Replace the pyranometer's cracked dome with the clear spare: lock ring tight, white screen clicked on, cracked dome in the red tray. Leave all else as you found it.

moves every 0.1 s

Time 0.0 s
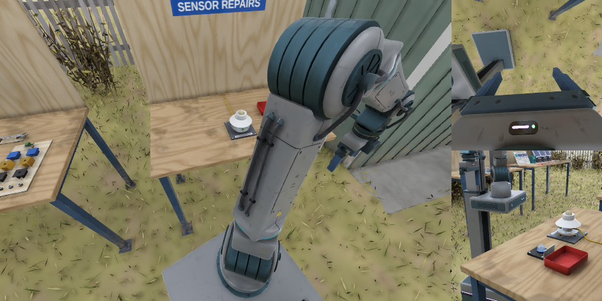C548 R599618345500600500585500553110e530523304

hold
B503500496
B511500485
B522499469
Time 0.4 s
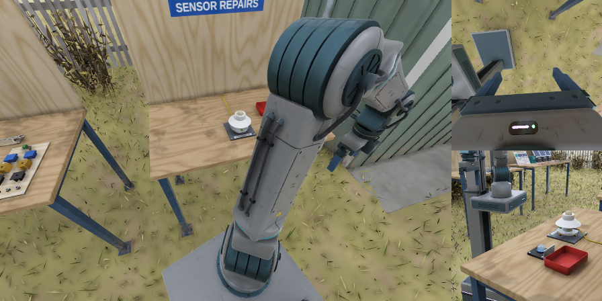C548 R599618345500600500585500553110e530523304

R500500501 B534499451
B543498439
B550497430
R500500500 B554496423
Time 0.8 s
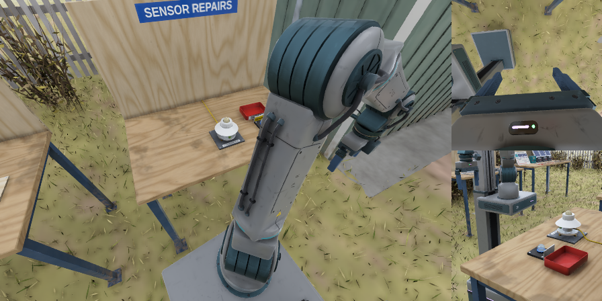C548 R600618345500600500585500553110e531523302

B556496420
B556496422
B553496427
B547497435
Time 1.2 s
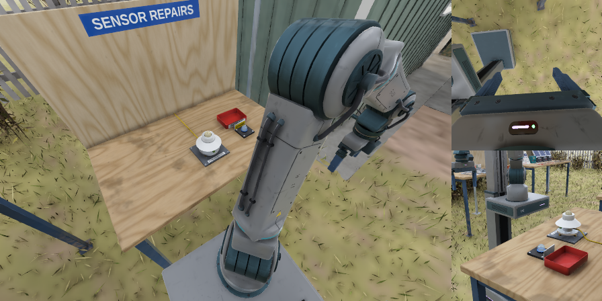C548 R600618344500600500585500553110e531523302

B539498446
B529498461
R500500500 B518499475
hold
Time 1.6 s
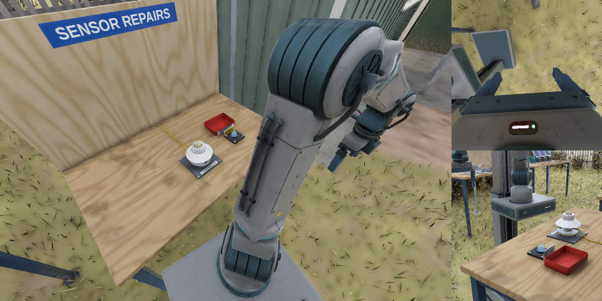C548 R600618344500600500585500553110e531523303

R500500500
hold
hold
hold
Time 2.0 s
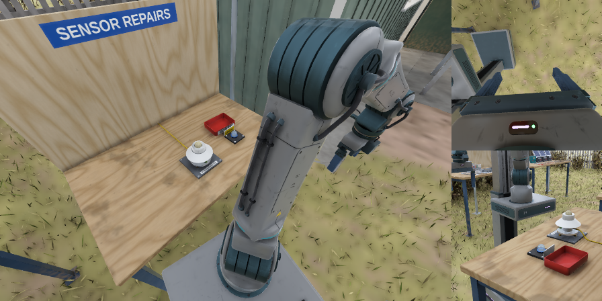C548 R599618345500600500585500553110e530523304

hold
R489500503 B500500500
R476500508
R460500513500499500500
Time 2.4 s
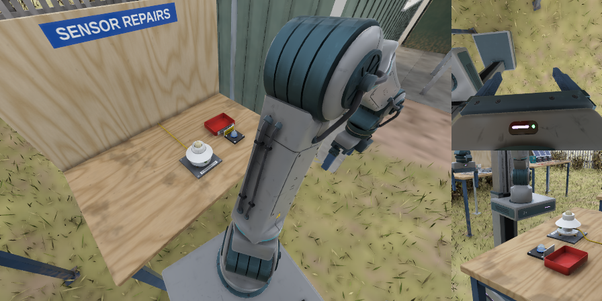C548 R593618347500600500585500553110e529523302

R450500516500498500496
R444500518500497500500
R443500518500497500500
R442500518500496500500
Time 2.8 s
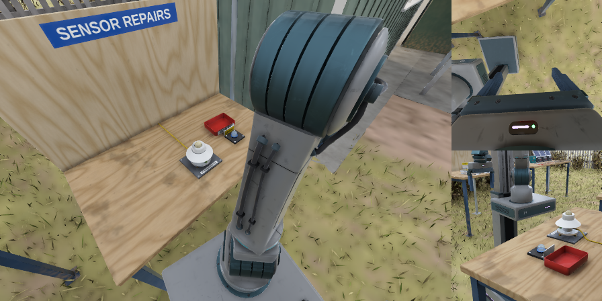C548 R572618354501600500583499556106e523520293

R442501518500496501496
R442501519500496501500
R443500519500497501497
R443500519500497500500
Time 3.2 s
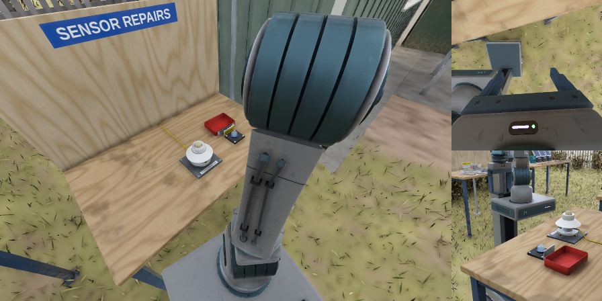C548 R551618360501600500580499560099e520519288

R443501518500497500500
R443501518500496501500
R443500519500496501495
R443500519500496501500
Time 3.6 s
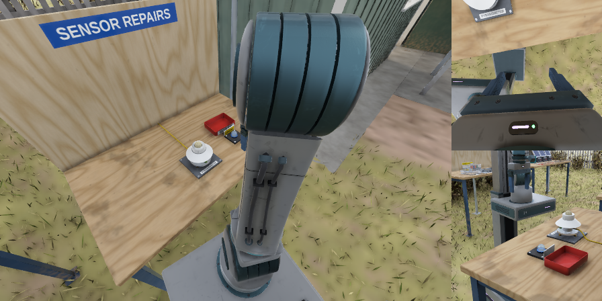C548 R526619368501600500577499564094e517520290

R442501519500496500500
R443501519500497500500
R443501518500497501496
R443500518500496501500
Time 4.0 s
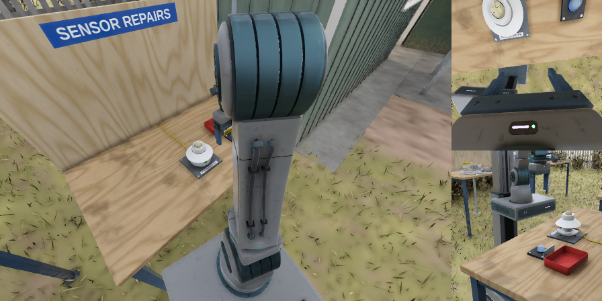C548 R503619376500600500574500568090e513521297

R443501518500496501500
R443504519500497500500
R445507518500498500500
R453512515
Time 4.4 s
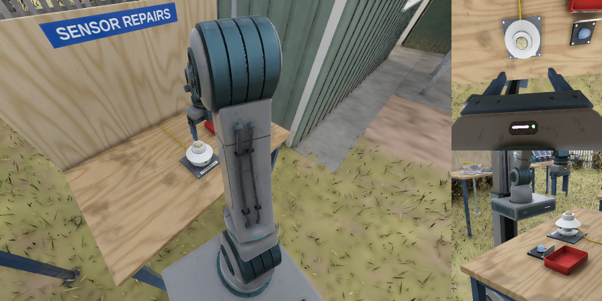C548 R480621383501600500571500570090e505524306

R464517512500499501500
R478519507
R490517504
R497510501
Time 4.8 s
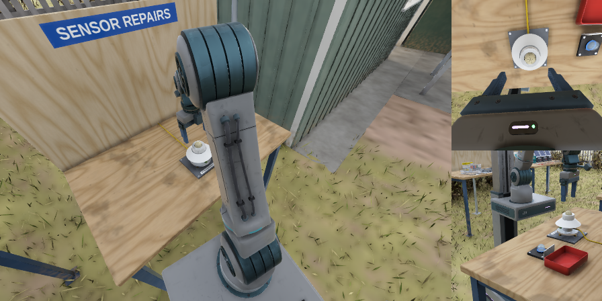C548 R472628385500600500571500571090e499527313

hold
hold
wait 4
R500510506500500500493
R500521512501500500486
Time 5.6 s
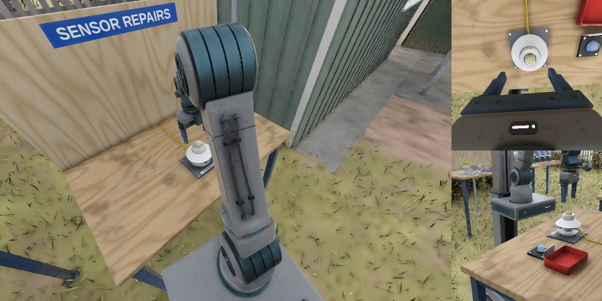C548 R472629386500600500570500571083e499528315

R500534512
R500540506
R501537501
R501530500
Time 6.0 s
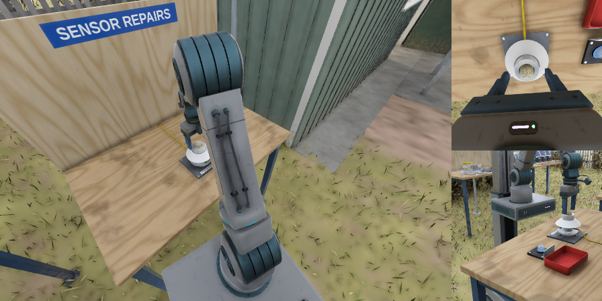C548 R472643389500600500570500571076e495532322

R500520500
R500515499
R500508500
hold
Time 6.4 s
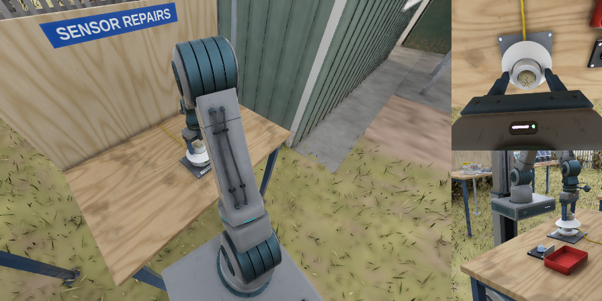C548 R472650389500600501570500571076e494534326

hold
R500499500500500500467
hold
hold
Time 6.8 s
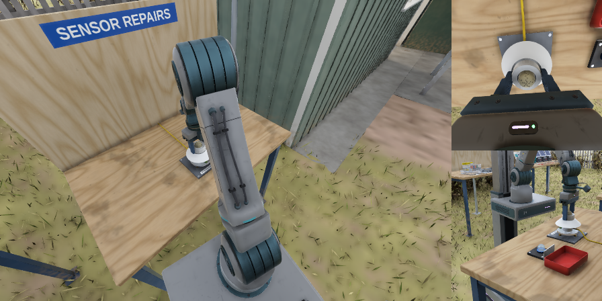C548 R472650389500600501570500571058e494534326

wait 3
R500496500
R500493500
R500489500
R500486500500501500500
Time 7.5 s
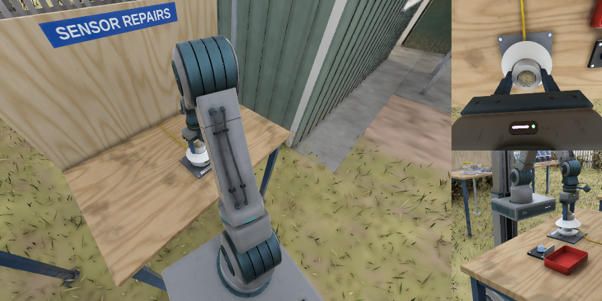C548 R472649389500600501570500571058e494534325

R500484499500507500500
R500491499500513499500
R500491500500518499500
R500487500500518500500
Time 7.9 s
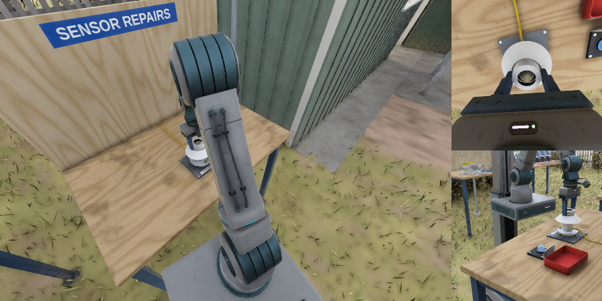C548 R472645389500600501578499562058e494533322

R500482500500514500500
R500476499500510500500
R497469494500514500500
R493465488500521500500
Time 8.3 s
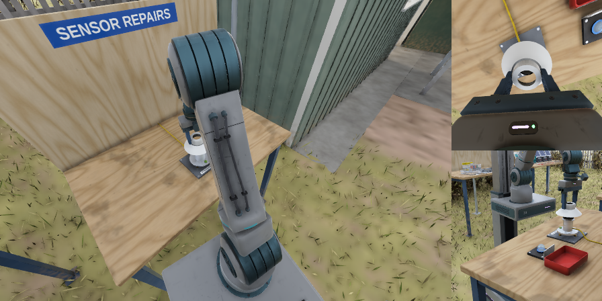C548 R472635388500600501590499543058e495530317

R486474477500528500500
R479486466500533500500
R474498457500536500500
R472503454500538500500
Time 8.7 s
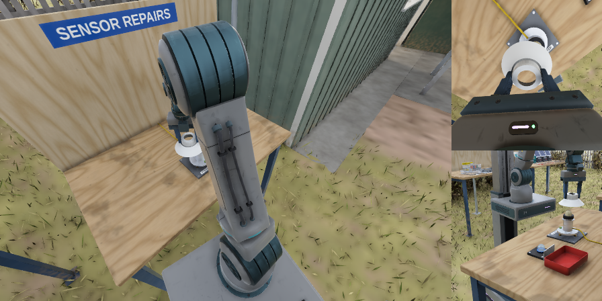C548 R464628376500600501600500501058e495525306

R472508454499539500500
R473512456499539501500
R478523463500539501500
R484535473500538500500
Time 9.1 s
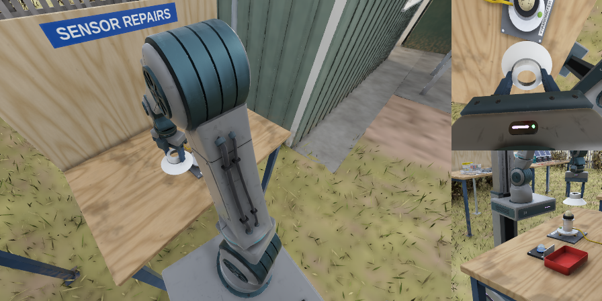C548 R455631361500600501590500456058e494524299

R491546485500536500500
R496550494500533500500
R500546499500524500500
R501538500500514501500
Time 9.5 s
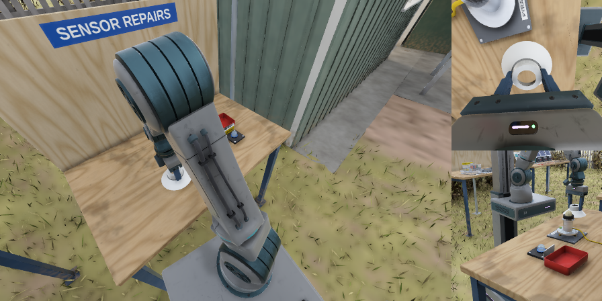C548 R452652355501600500557500418058e483529304

R500528501
R501519500
R500509500
hold
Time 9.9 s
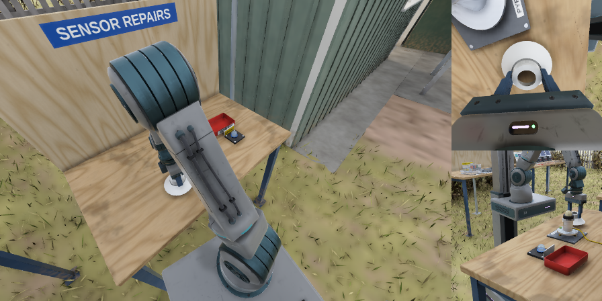C548 R452660355500600501553500415058e478532308

hold
hold
hold
R500507500
R500513500
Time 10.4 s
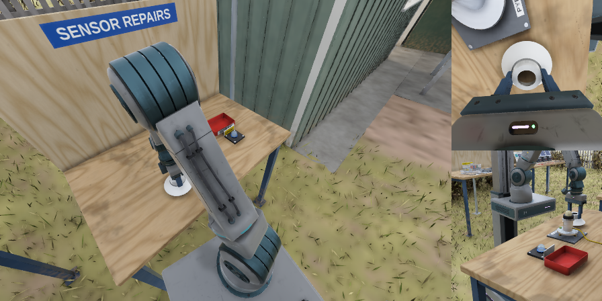C548 R451662355500600501553501415058e478532309

R500515500
R501512500500500500518
R501507500
hold
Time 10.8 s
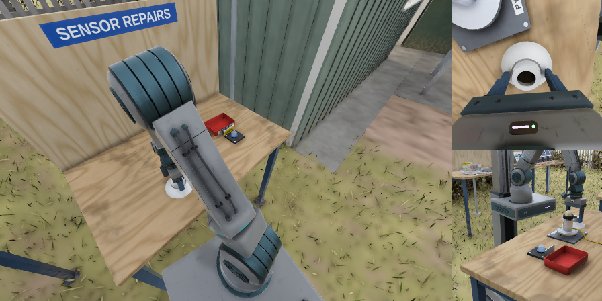C548 R452666355500600501553501415076e476535311

hold
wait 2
R500489500
R500477500500501500500
R500463501500506500500
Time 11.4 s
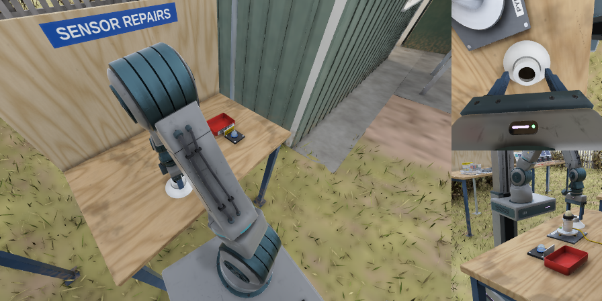C548 R452660355500600501552501415076e478533309

R501457502500514500500
R503455506500524500500
R506459509500533499497
R510465516500538499500
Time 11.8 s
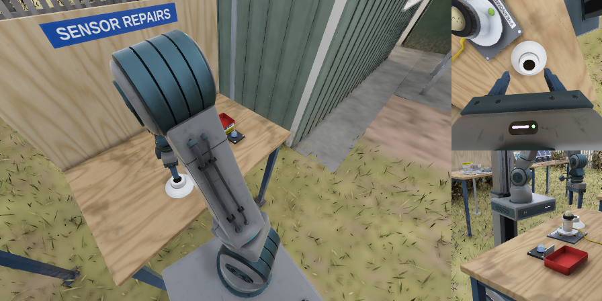C548 R453643358500600501519501402073e485527301

R513471522500539500500
R516478528500539500500
R519483532500539500500
R520489534500540500500
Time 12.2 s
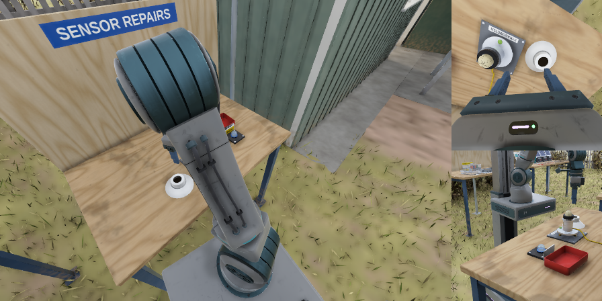C548 R460635369500600500465500406073e486527300

R520491534501540500497
R521493534500539500500
R521494534500538500500
R520501532500537500500
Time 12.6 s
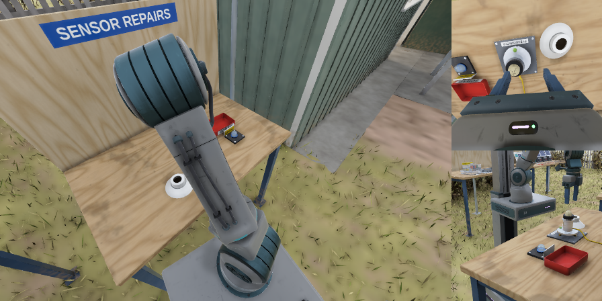C548 R467632381500600500426500433070e482530306

R517510528501535500500
R511522519501527500500
R506529510500517500500
R502530503500508500500
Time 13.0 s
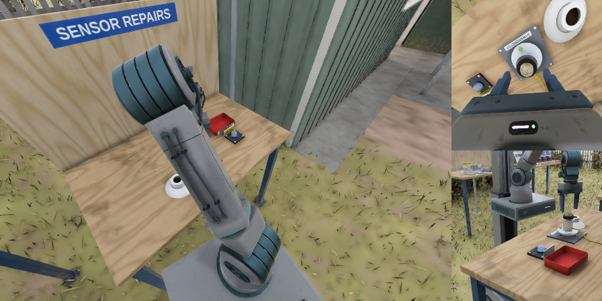C548 R472641389500600500406500467070e476535314

R501525500
R500520499
R500516499
R500509500
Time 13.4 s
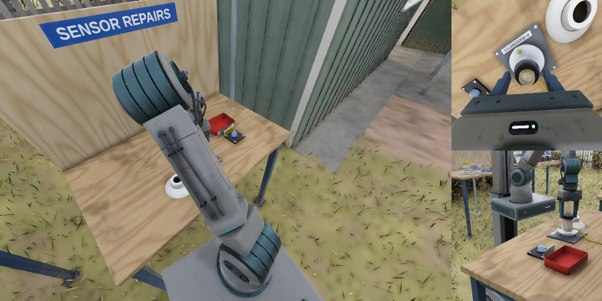C548 R472648389500600501405500468070e473538317

hold
hold
R500500500
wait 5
R500500500500500500466
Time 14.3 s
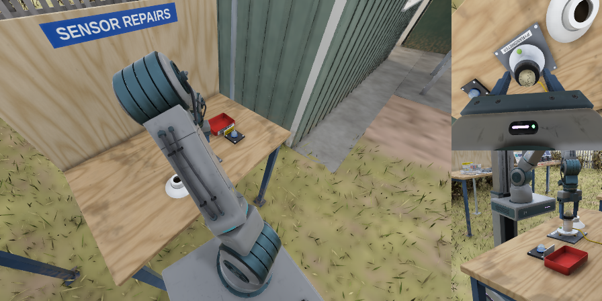C548 R472649389500600501405500468070e473539317

hold
hold
hold
R501500500500493499500
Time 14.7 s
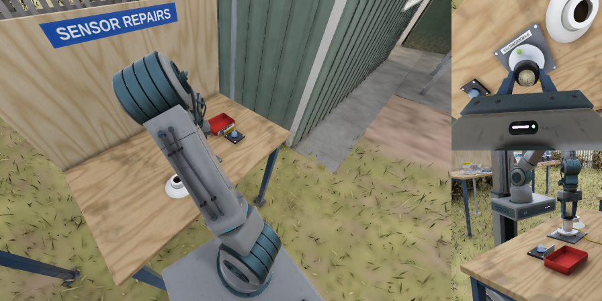C548 R472649389500600501405500468051e473539318

R501500500500480499500
R501500500500465500500
R501500500500450499500
R501500500500442499500
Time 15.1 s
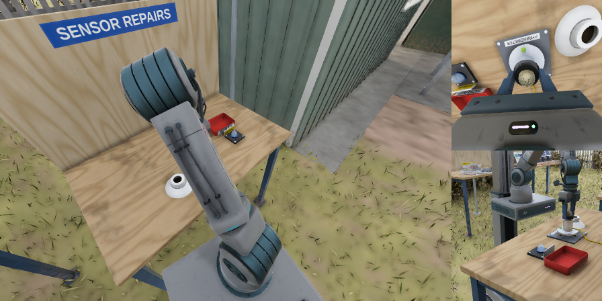C548 R472649389500600501427501432051e477537319

R501500500500439500500
R501500500500439499500
R500500500500439499500
R500500500500439500500
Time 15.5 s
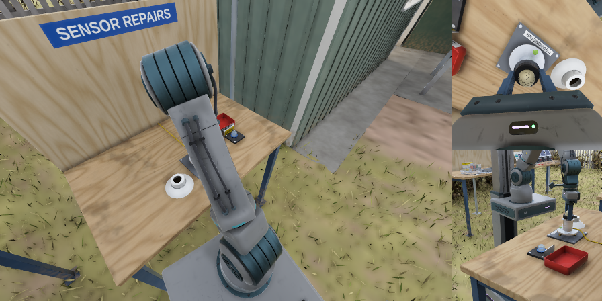C548 R472649389500600501502501400051e484535321

R500500500500439500500
R500500500500439500500
R501500499500440500500
R501500499500440500500
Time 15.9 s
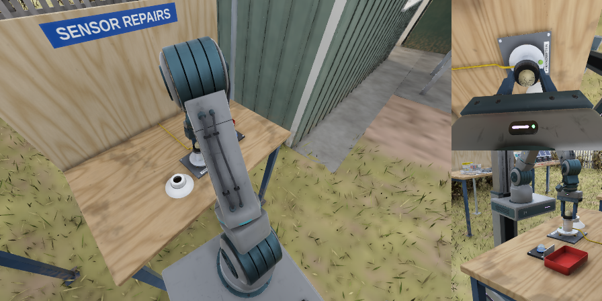C548 R472649389500600501568501427051e490534324

R501500499500439500500
R501500499500439499500
R501499499500439499500
R501499499500440500500
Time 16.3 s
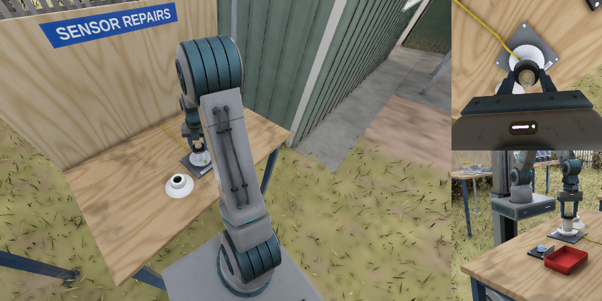C548 R472649389500600501600500502051e496534326

R501499499500440499500
R501499499500439499500
R501499499500439499500
R501499499500439499500
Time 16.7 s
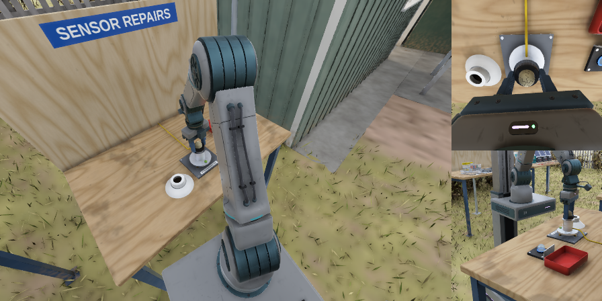C548 R472649389500600501557499582051e502534328

R501499499500440499500
R501499499500440499500
R501499499500439500500
R501499499500439500500
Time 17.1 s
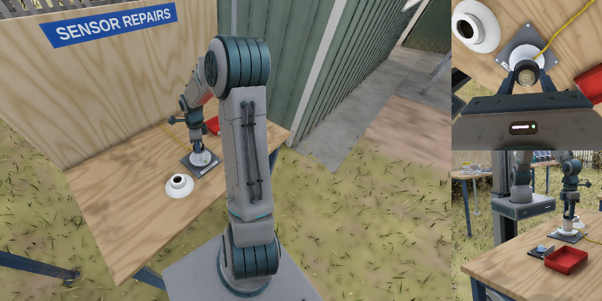C548 R472649389500600501488499599051e508535331

R501499500500439500500
R501499500500440500500
R501499500500440500500
R501499500500439500500
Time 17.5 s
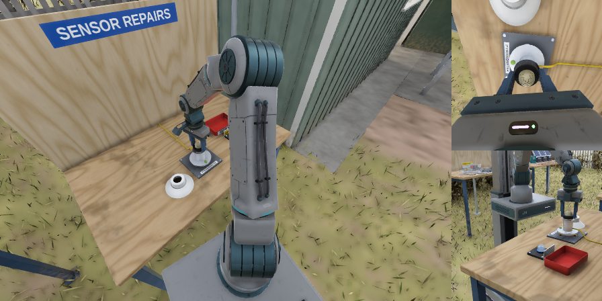C548 R472649389500600500413500549051e514537334

R501499500500439500500
R501499500500445500500
R501499500500455500500
R501498500500470500500
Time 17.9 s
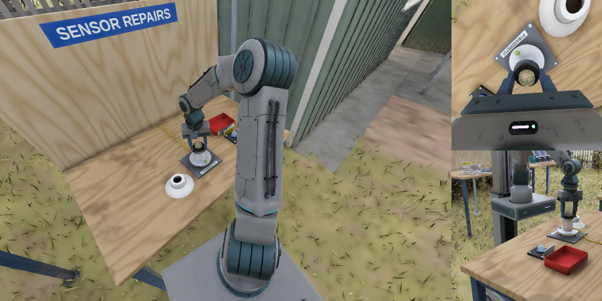C548 R472649389501600500402501483051e520539337

R500499500500485500500
hold
hold
R500499500500500500511
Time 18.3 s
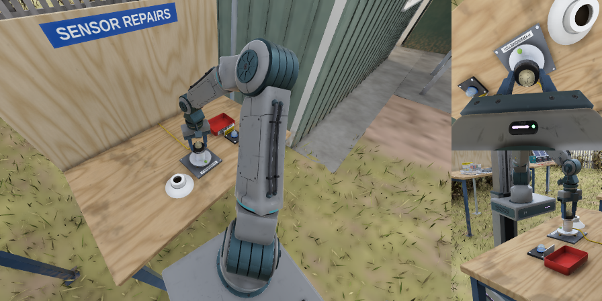C548 R472649389501600500407501463051e522539338

hold
hold
hold
R500500500500503500500
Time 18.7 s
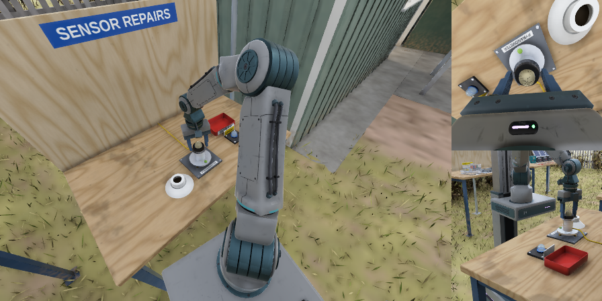C548 R472648389501600501407501463062e521539337

R500500500500514500500
R500500500500527500500
R500500500500542500500
R500500499500553500500
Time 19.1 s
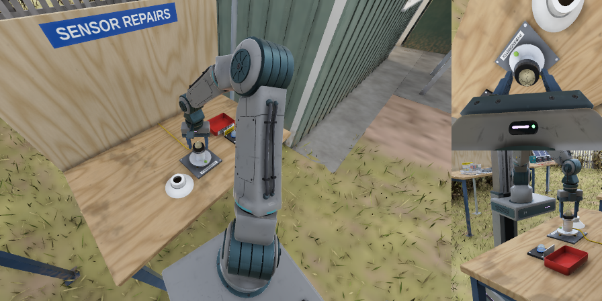C548 R472648389500600500400500505062e519538336

R500500499500559500500
R500500500500561500500
R500500501500561500500
R501500500500561500500
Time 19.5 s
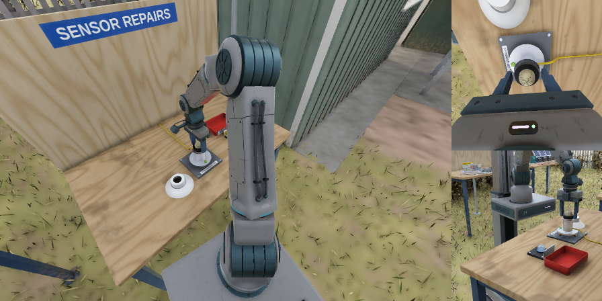C548 R472648389500600501437500578062e512536333

R500500499500560500500
R500500500500560499500
R500500500500561499500
R500500500500561500500
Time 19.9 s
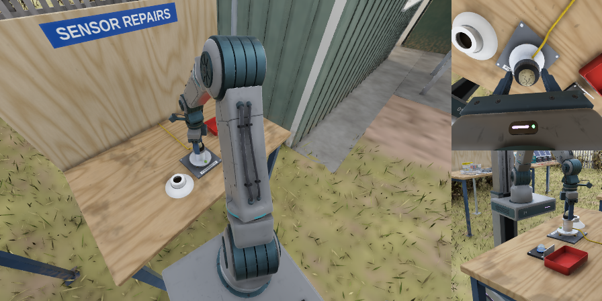C548 R472648389501600501505499600062e505534330

R500500500500561500500
R500500500500560500500
R500500500500560500500
R500500500500560500500
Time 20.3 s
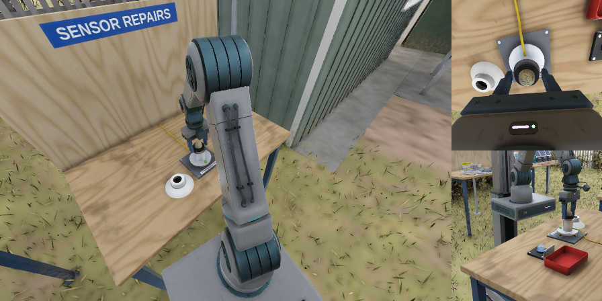C548 R472648389500600501584499555062e499534327

R500499500500561500500
R500500500500561500500
R500500500500561500500
R501500500500560500500
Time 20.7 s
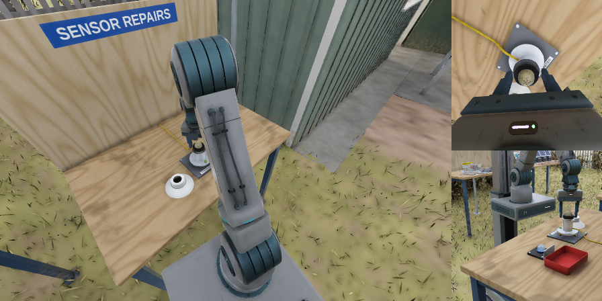C548 R472648389500600500597500474062e493534325

R500500500500560500500e489501495
R500500500500560500500
R500500500500561500500
R500500500500561500500
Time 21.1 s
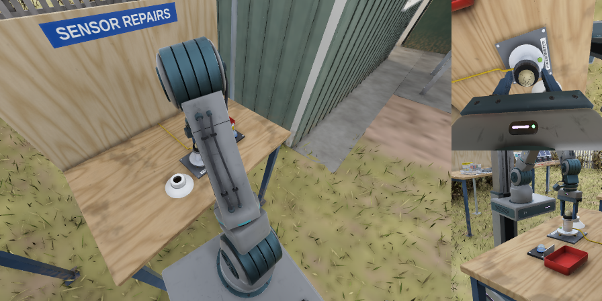C548 R472648389500600500555500416062e488535323

R500500500500561500500
R500500500500560499500
R500500500501560499500
R500500500501560500500
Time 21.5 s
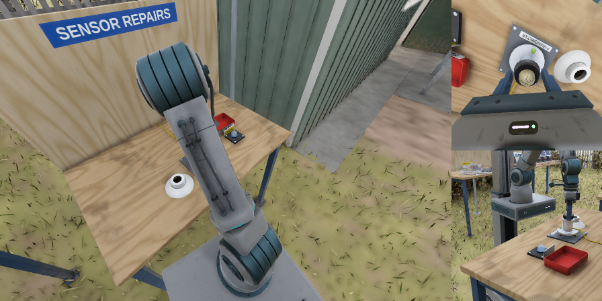C548 R472648389501600501465501406062e482536320

R501500500501561500500
R501500500500559500500
R499500500500550500500
R500500500500539500500
